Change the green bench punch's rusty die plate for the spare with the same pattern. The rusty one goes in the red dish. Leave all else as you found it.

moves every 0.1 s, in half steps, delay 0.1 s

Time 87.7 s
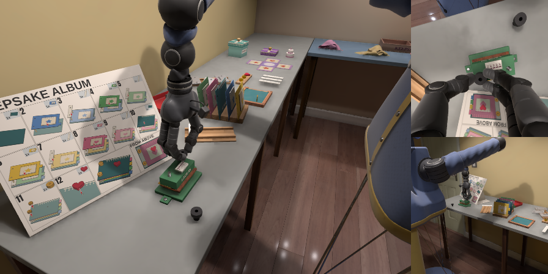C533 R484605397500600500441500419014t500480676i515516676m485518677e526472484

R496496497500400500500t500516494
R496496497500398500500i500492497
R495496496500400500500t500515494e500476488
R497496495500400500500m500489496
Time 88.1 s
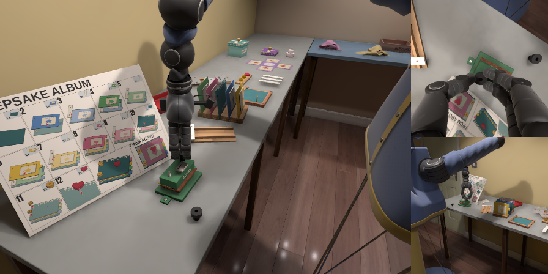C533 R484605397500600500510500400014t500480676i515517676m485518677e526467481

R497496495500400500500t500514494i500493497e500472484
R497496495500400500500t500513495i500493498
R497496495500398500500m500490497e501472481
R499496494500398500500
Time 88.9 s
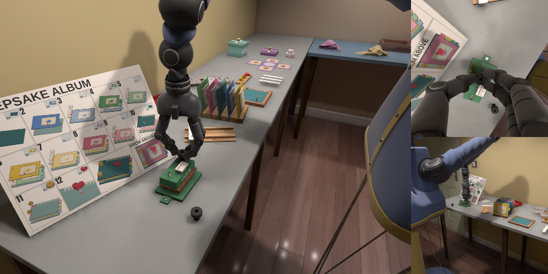C533 R483605396500600500600500497015t500481676i515517677m485519678e526455473

R501496493498396501500i500494498e502470474
R503496494498396501500t500509497m500491497
R503496494500394500500t500510497m500490497
R503498494500396500500t500510496m500490496e500476475
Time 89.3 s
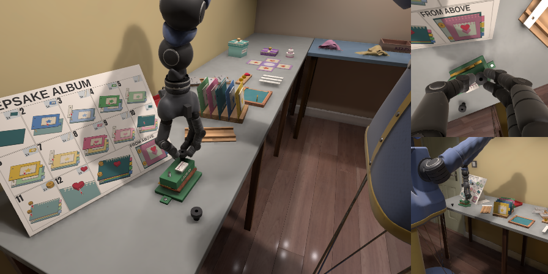C533 R483604396500600500574500567015t500481676i515518677m485519678e526449467

R504498495500398500500
R505496497500396500500e503472473
R504498498499394498500t500508497m500490497
R504496498499394498500t500509497e503474471
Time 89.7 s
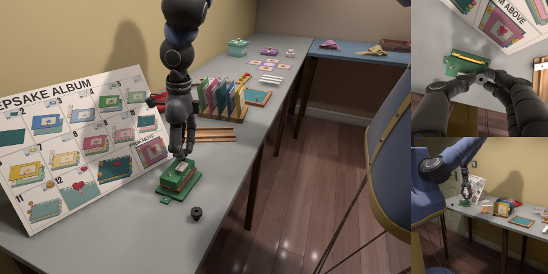C533 R483604395500600500509500600015t500481676i515518677m485519678e527443461

R502498499500396500500i500493498
R502496499500396500500e503472469
R503496501499396498500
R504494498499402498500t500509497i500495498m500491497e502490492
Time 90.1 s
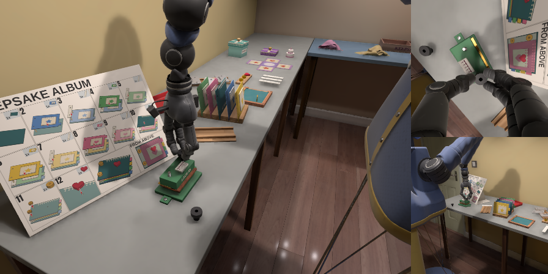C533 R484604396500600500446500584015t500481676i515517677m485519678e527437455

R502494499500416500500t500508497i500496498e500506513
R502496499500442500500m500492497
R502498499500472500500t500507498i500496499
R501496497
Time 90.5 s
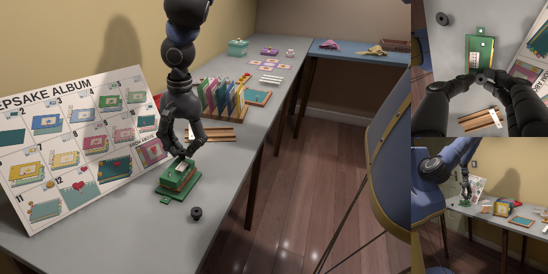C533 R484604396500600500407500538015t500480676i515517677m485519678e528435454

Rt500508497
hold
R501494497t500507497m500493498
R501484497i500497499
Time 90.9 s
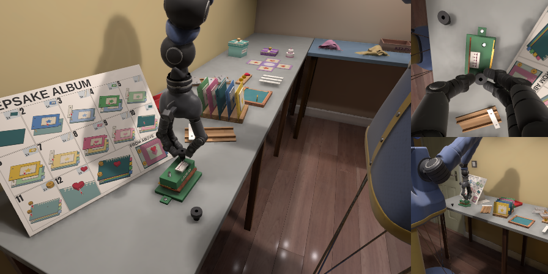C533 R484603396500600500407500536015t500480676i515517677m485519678e528435454

R510472492500504500500
R525466487500508500500i500496499
R549470473500512500500
R575482459500514500500
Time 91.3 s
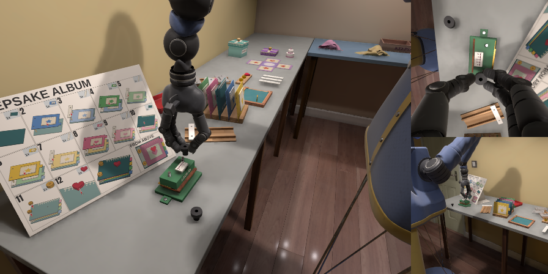C533 R486599395500600500408500539016t500480676i515518677m485519678e531432454

R591502450500518500500e497498486
R590522448500520500500e481512478
R569548460500520500500e463536479
R538576477499520498500e448566488
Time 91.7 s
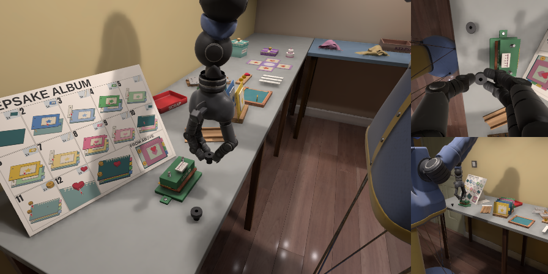C533 R505600384499600500414499552015t500480676i515517677m485519678e531430451

R512586493499516498500
R504574498
R502546499500502500500
R503524496e484538513
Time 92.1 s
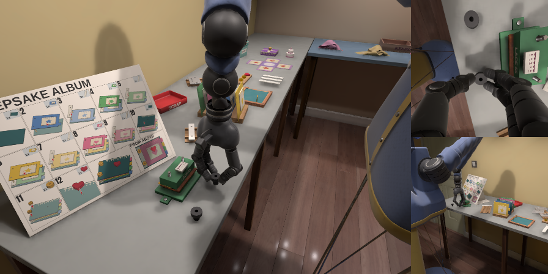C533 R507617383500600500419500559016t500480676i515517677m485519678e521443449

R503510496e492530518
R501504497e496518514
Re498506505
hold
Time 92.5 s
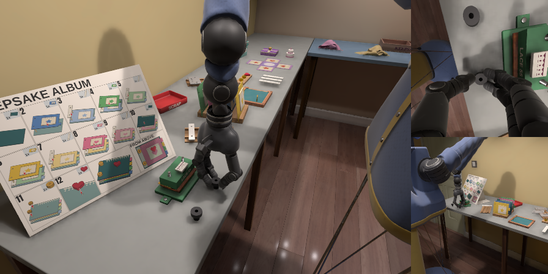C533 R508619383500600500420500559016t500480676i515517677m485519678e518449451

hold
Rt500503499i500498499m500496499
Rt500499500i500499500m500499500
Rt500499500i500502500m500502500
Rt500498500i500503500m500503500
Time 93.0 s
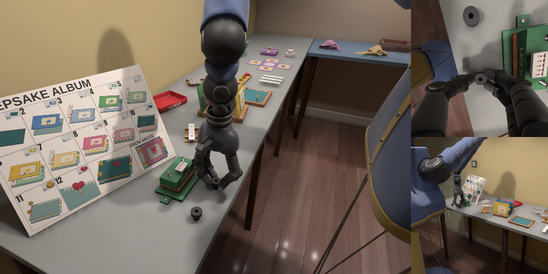C533 R508619383500600500419500559017t500479676i515518677m485519678e518449451

Rt500497500i500505500m500504500
Rt500493500i500508500m500507500
hold
Ri500505501
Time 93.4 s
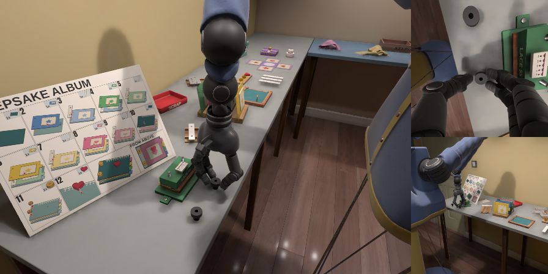C533 R508619383500600500419500559028t500474677i515524677m485525678e518449451

Rm500501500
hold
R501490497
R501478497
R502468499501508502500t500492500i500508500m500508500
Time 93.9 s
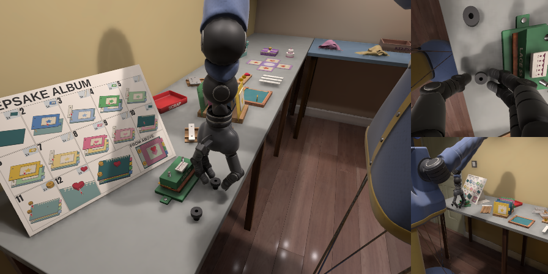C533 R508619383500600500419500559034t500471676i515527678m485528678e519448451

R502462499502522504500t500483500i500516500m500516500
R501460497500530504500t500476500i500523500m500523500
R500462496501532506500t500474500i500526500m500526500
R499462498501534506500t500475500i500526500m500526500
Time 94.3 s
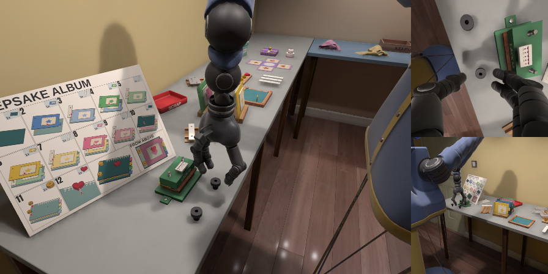C533 R508612383498600500428499569063t500456677i515541679m485542679e522443453

R499464498501536506500m500518499e518476508
R496464497498538505500e520478507
R490466499499540507500
R482470501499542507500
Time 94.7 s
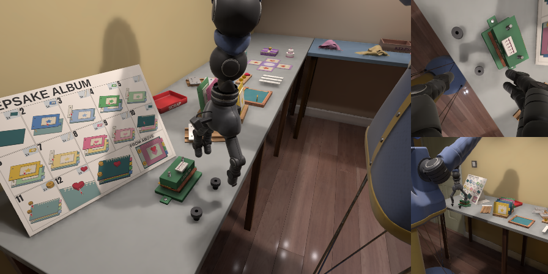C533 R507605383494600501445496583110t500433677i515566679m485566679e526438454

R476480502498542508500
R470488503497538506500
R468494504498534505500e499502503
R465498503498534505500
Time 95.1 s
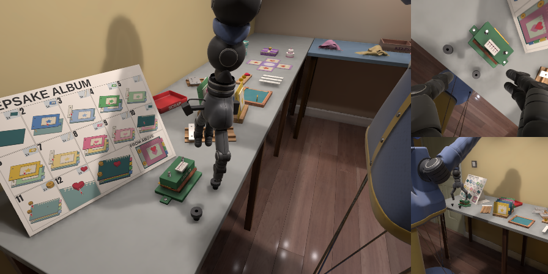C533 R502600384489599502476496597113t500431677i515567679m485568678e528436456

R467498502498532505500
R467498502498532505500
R466498505498532505500
R467500502497532504500
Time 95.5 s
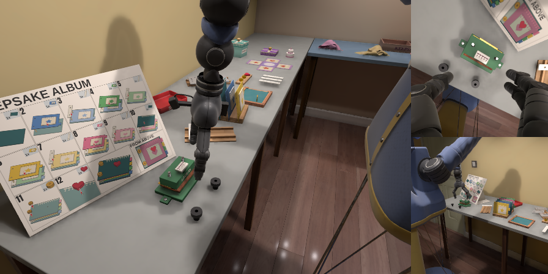C533 R494600385487599503500497600113t500431677i515567679m485568678e527437456

R467498502499532503500
R465498503500532504500e493508495
R465498503498532505500e493508495
R469498501498530505500
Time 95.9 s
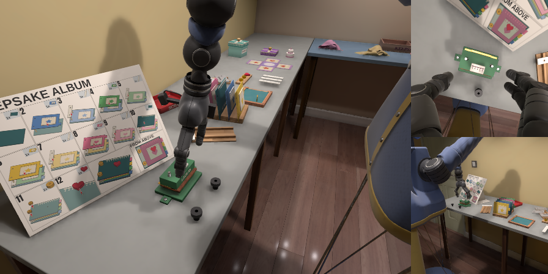C533 R487600387486599505523498597113t500431677i515567679m485568678e526439455

R473496501499526503500
R484498500501516502500
R493498499501508502500
hold
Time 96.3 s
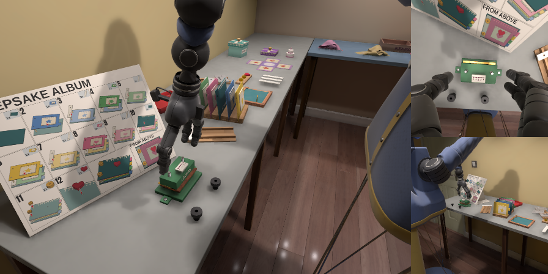C533 R482600387485599507540500592113t500431677i515567679m485568678e525441454

hold
hold
hold
R501510497
R501522497500498500500
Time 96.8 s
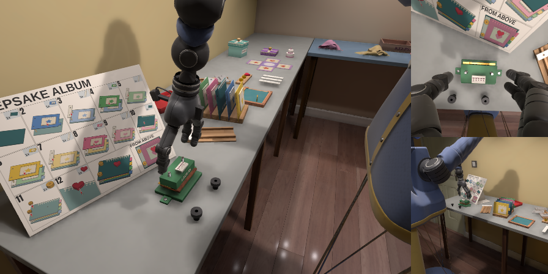C533 R481600388484598507542500591113t500431677i515567679m485568678e525441454

R501536497
R501544497
R504544498
R503536496
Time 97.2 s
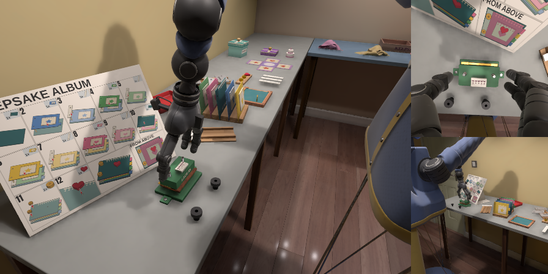C533 R481607388484599507541500591114t500431677i515567679m485568678e521446454

R503524496e488520500
R501516497e492514498
R501506497e496508500
Re498506501
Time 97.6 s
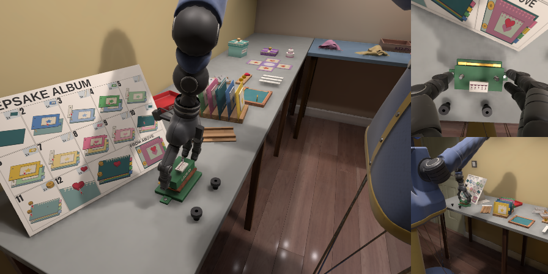C533 R481613388484599507541500591114t500431677i515567679m485568678e518451453

R501498497
hold
Rt500506500i500497500m500496500
Rt500507500i500490500m500495500
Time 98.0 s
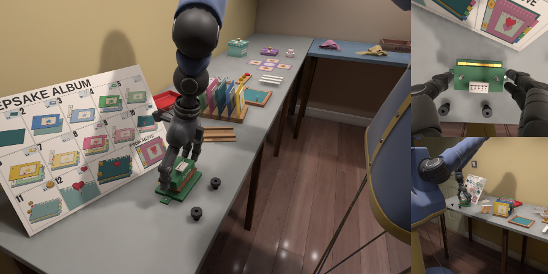C533 R481614388484598507541500591113t500431677i515567679m485567678e518451453

Rm500495500
Rt500502500i500496500m500495500
Rt500496500i500502500m500495500
Rt500502501i500496500
Rt500516500i500486499m500487500
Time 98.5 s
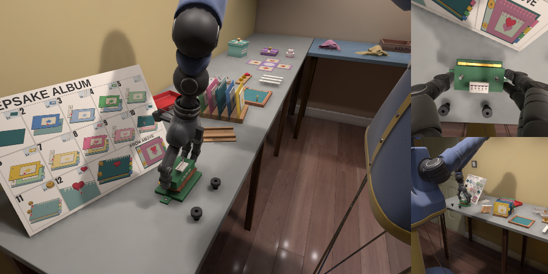C533 R481614388484598507541500591102t500436677i515561678m485561678e518451453

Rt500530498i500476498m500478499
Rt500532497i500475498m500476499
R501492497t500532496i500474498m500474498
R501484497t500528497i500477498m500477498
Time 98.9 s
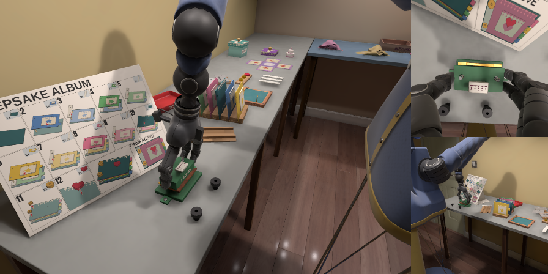C533 R481614387484598507541500591098t500438677i515558678m485558678e518451453

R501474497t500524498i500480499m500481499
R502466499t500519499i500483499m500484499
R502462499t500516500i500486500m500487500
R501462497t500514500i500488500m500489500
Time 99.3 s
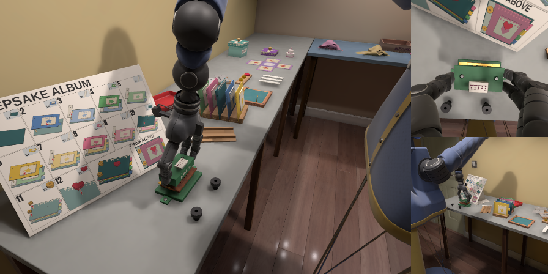C533 R481610388484598507541500591098t500438677i515558678m485558678e520448454

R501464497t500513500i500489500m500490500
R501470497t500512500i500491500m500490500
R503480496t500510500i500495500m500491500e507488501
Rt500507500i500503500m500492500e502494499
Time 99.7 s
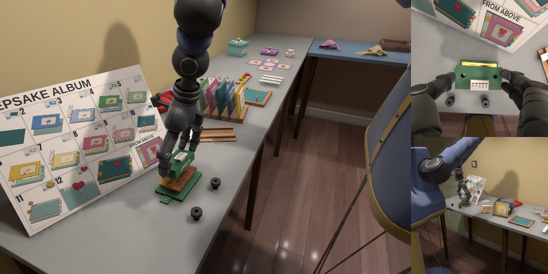C533 R481604388484598507541500591095t500438677i515553678m485560678e523444455

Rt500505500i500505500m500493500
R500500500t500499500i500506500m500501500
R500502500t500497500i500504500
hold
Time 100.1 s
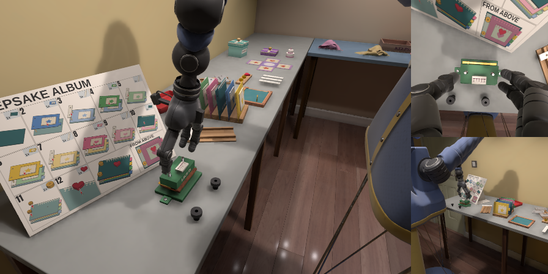C533 R481602387484598507541500591087t500444677i515554678m485554678e523442454

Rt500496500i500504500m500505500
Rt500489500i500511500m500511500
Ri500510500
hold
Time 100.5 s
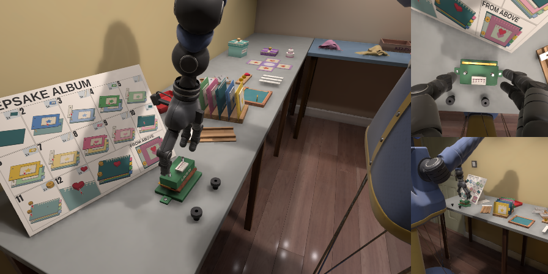C533 R481602388484598507541500591101t500437677i515561678m485561678e523443454

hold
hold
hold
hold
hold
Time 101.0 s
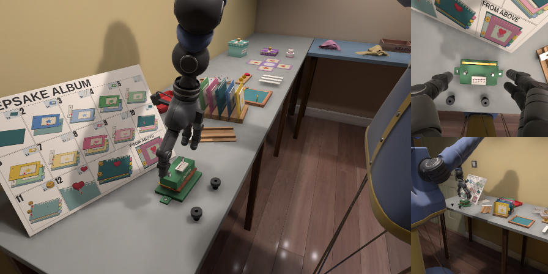C533 R481602388484598507541500591114t500431677i515567678m485567678e523443454

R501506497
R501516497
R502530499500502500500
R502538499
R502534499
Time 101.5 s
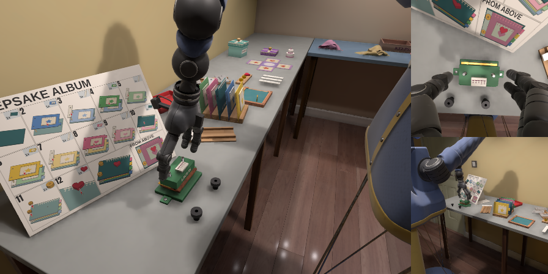C533 R481606388484599507541500591114t500431677i515567678m485567678e521446454

R502526499
R502520499e491516496
R501514497
hold
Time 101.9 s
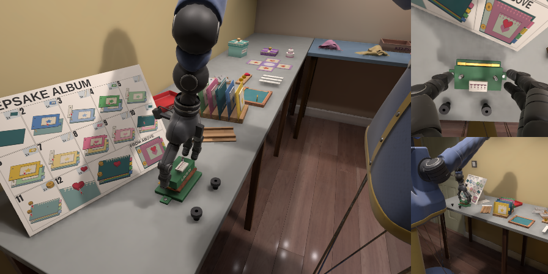C533 R481613388485599507542500591114t500431677i515567678m485567678e519450454

R501500497
R501498497
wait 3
Rt500507500i500492500m500492500
Ri500490500m500491500
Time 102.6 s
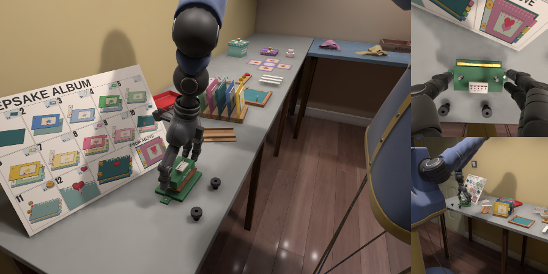C533 R481613388484599507542500591114t500431677i515567678m485567678e518451453

Ri500495500m500496500
Rt500497500
Rt500509500i500492500m500492500
Rt500523499i500482499m500482499
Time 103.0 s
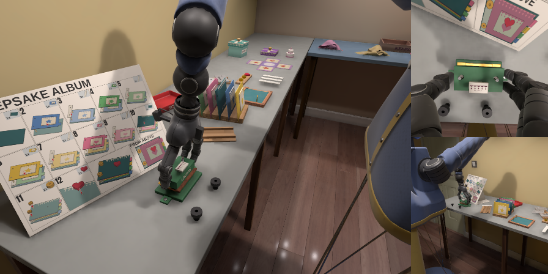C533 R481613388484599507542500591104t500435677i515561678m485561678e518451453

Rt500535497i500473498m500473498
Rt500532497i500476498m500476498
R501496497t500530497
R501492497t500525498i500480499m500480499
R501486497t500521499i500483499m500483499
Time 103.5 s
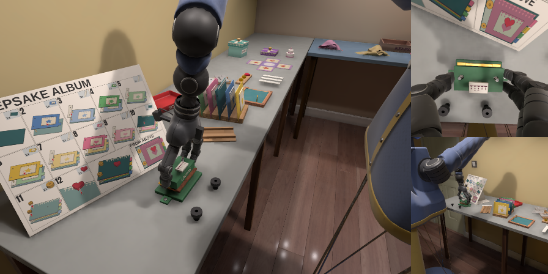C533 R481613388484599507542500591098t500438677i515558678m485558678e518451454

R501484497t500516500i500487500m500486500
R501486497t500514500i500489500m500488500
R502490499t500512500i500490500m500490500
Rt500510500i500491500m500491500
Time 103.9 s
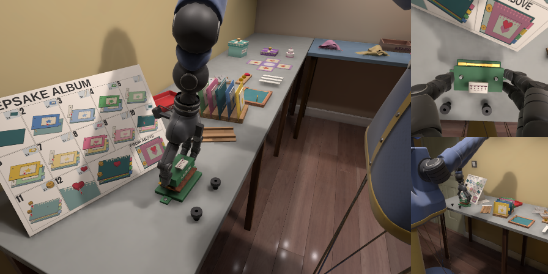C533 R481611388484598507542500591098t500437677i515558678m485558678e519449454

Ri500492500m500492500
Rt500510500
hold
R503496496
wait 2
R501490497
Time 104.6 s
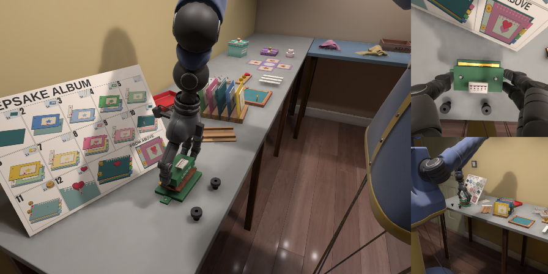C533 R481611388484599507542500591099t500437677i515558678m485558678e519449454

R501482497
R501474497
R502470499
R502468499
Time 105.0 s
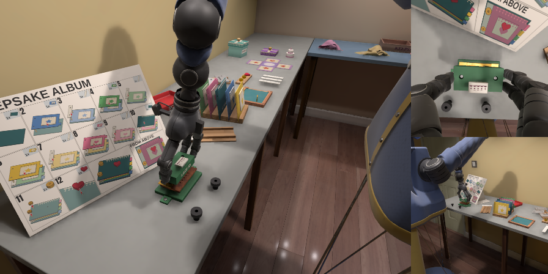C533 R481609388484598507542500591099t500437677i515558678m485558678e520447454

R501470497
R501474497
R501478497
R501486497
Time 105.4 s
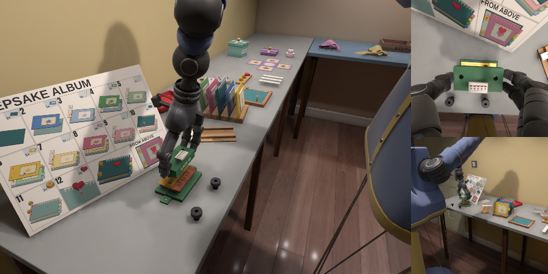C533 R482603388484598507542500591099t500437677i515558678m485558678e523444455

R501492497
hold
hold
R498490492
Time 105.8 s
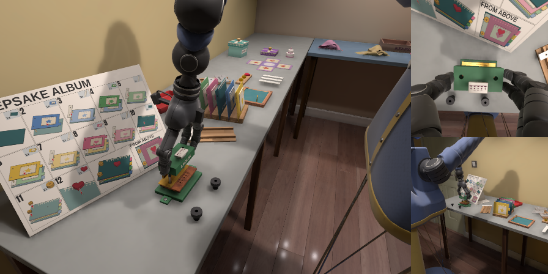C533 R481602388484599507542500591099t500437677i515558678m485558678e524443455

R495484482
R488484457e487496464
R480490431e475502443
R474494411e468510429
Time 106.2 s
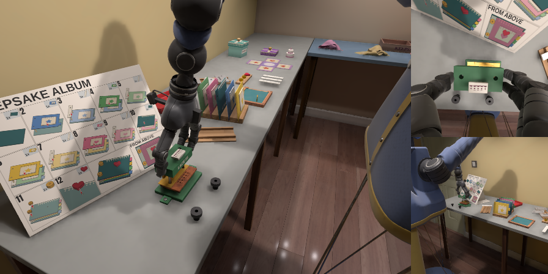C533 R480600384484598507542500591099t500437677i515558678m485558678e523442452

R470496404e467516422
R470496400e467516420
R471496402e470518421
R471498402e472522420
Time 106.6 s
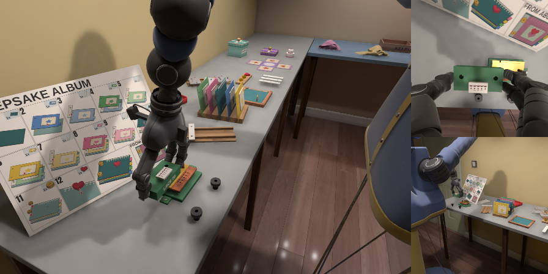C533 R473600363485599508542499591099t500437677i515558678m485558678e516444435

R473504405e473526421
R477530417e469542430
R483558439e464562447
R490572465e458590486
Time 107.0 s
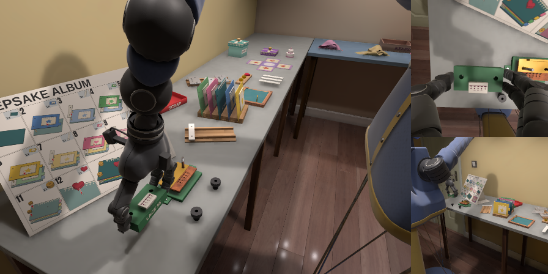C533 R467604345485599508542499591099t500437676i515558678m485558678e510449418

R497568486e459608525
R502552499e468600538
R505538502e480566522
R503520501e490532508
